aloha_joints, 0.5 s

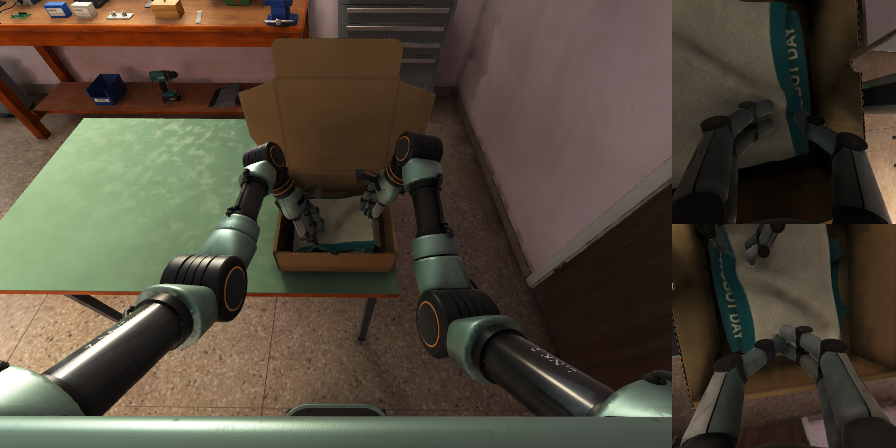R joints 33 -10 73 10 -97 9, 611 -80 122, 14 34 -93, 99 -6 12, 0, tips 0 -7 144, 12 3 146, -12 3 146. L joints 42 -8 45 22 -99 4, 567 55 72, -24 -44 -87, -97 12 21, 21, tips 0 20 146, 12 -19 147, -12 -19 147. Torso joints 761. Base. Head 0 54. Camera 128 0 732, 58 0 -81, 0 -100 0
[0.741, -0.143, 0.793, 0.380, -1.734, 0.062, 0.17, 0.000, 0.020, 0.146, 0.012, -0.019, 0.147, -0.012, -0.019, 0.147, 0.572, -0.181, 1.282, 0.178, -1.684, 0.157, 0.00, 0.000, -0.007, 0.144, 0.012, 0.003, 0.146, -0.012, 0.003, 0.146, 0.761, 0.000, 0.000, 0.000, 0.001, 0.949]

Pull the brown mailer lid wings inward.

[0.640, -0.155, 1.107, 0.319, -1.811, 0.129, 0.17, 0.000, 0.019, 0.146, 0.012, -0.018, 0.147, -0.012, -0.018, 0.147, 0.572, -0.181, 1.282, 0.177, -1.684, 0.157, 0.00, 0.000, -0.006, 0.144, 0.012, 0.002, 0.146, -0.012, 0.002, 0.146, 0.761, 0.000, 0.000, 0.000, 0.001, 0.949]
